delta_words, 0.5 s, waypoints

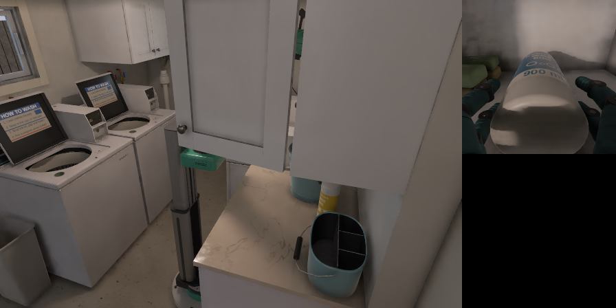R 319 101 897, 94 11 -33, -34 0 -94, 96, tips 19 -57 146, 18 55 147, -18 55 147, -18 -57 147. Camera 909, 0 45 89, 100 1 0

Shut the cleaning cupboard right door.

R down 1 near 1 tipaway 0 open 5t500498500i500503499m500503500r500499500
